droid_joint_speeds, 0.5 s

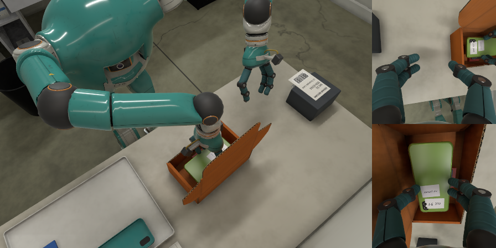R joints 144 38 -104 75 -64 75 59, 593 -5 74, 6 1 -100, -100 -1 -6, 54, tips 0 -36 146, 12 35 147, -12 35 147. L joints 148 93 -104 119 -82 58 -37, 550 220 136, 42 -26 -87, -11 -97 24, 56, tips 0 37 145, 12 -36 147, -12 -36 147. Torso joints 295. Base. Camera 814 -232 794, -42 29 -86, 64 77 -5

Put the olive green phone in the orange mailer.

[-0.07, -0.02, -0.02, 0.02, -0.05, -0.07, 0.02, 0.69, 0.000, -0.012, 0.004, 0.000, 0.012, 0.004, 0.000, 0.012, 0.004, 0.00, 0.00, 0.00, 0.00, 0.00, 0.00, 0.00, 0.55, 0.000, 0.000, 0.000, 0.000, 0.000, 0.000, 0.000, 0.000, 0.000, 0.000, 0.000, 0.000, 0.000]
